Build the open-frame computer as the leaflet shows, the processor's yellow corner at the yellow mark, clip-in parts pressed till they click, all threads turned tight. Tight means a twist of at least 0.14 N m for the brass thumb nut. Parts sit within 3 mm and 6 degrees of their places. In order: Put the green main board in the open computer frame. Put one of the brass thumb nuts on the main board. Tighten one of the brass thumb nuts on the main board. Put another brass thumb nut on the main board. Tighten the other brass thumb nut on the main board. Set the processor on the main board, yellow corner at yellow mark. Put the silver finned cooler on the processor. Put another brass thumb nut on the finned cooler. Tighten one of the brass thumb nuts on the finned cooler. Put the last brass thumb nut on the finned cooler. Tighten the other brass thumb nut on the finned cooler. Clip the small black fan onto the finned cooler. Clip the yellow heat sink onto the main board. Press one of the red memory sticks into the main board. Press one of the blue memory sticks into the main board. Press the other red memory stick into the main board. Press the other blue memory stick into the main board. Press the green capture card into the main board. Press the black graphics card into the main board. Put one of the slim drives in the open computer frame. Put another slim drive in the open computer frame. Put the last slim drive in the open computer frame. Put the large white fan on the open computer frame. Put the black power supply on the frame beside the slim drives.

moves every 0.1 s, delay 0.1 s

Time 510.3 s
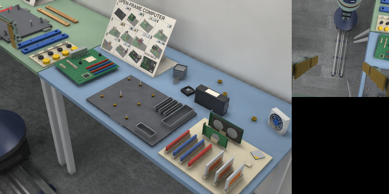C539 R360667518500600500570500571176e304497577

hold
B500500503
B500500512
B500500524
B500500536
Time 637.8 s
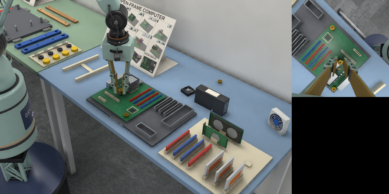C539 R473728554500600500400500508026e419539555

hold
R500500500500511500500
R499500500500530500500
R498500500500541500500
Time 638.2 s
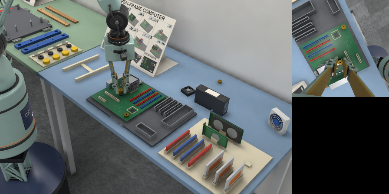C539 R474728554500600500401500488021e420539555

R498500500500543500500
R498500501500543500500
R498500501500543500500
R499499502500543500500
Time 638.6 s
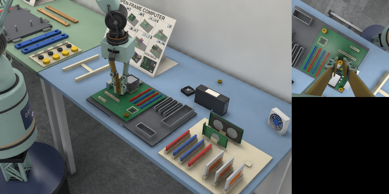C539 R473728554500600500411500546020e419538555

R499499502500544501500
R499500502500544501500
R499500502500543500500
R499500502500541499500
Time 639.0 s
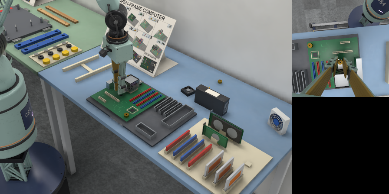C539 R472728555499600500454500589021e419538555

R499500501500528500500
hold
R500500500501502501500
hold
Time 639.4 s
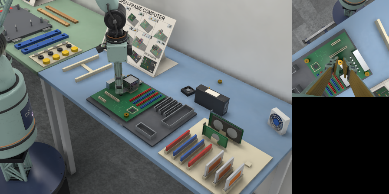C539 R472728556500600500493500600020e419538556

hold
R500500500500505499500
R500500501500510499500
R500500501500512500500
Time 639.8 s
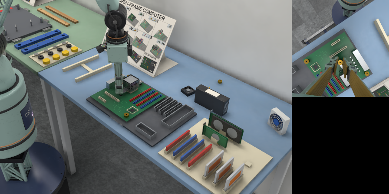C539 R472728556500600500495500600020e419538555

R500499501500513501500
R501500501500513501500
R500500501500513500500
hold
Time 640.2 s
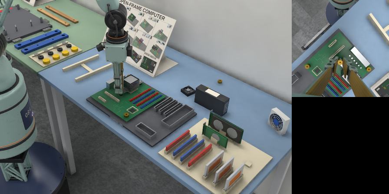C539 R472728556499600500512500599021e419538556

hold
hold
hold
R500500500500501500510
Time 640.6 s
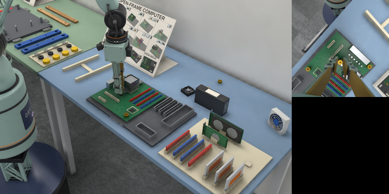C539 R472728556500600500518500598021e419538556

R500500500500501500507
hold
hold
hold
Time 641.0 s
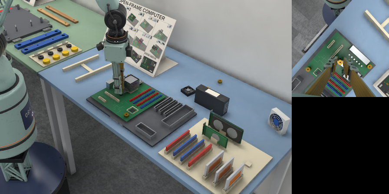C539 R472728556500600500519500598028e419538556

hold
R500496500
R500491500
R500483500
R500478500
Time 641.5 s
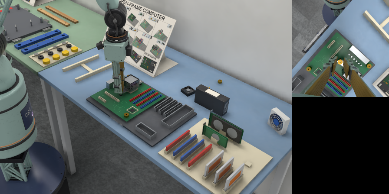C539 R472726556500600500519500598028e417537556

R502472501
R506470502
R516476504
R527486507500500501508
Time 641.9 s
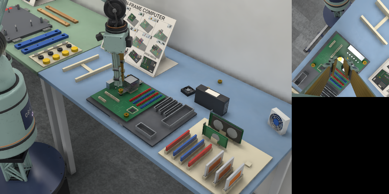C539 R473716556501600500519500598028e408532556

R541497511
R550504513
R555508513500499500500
R556510514
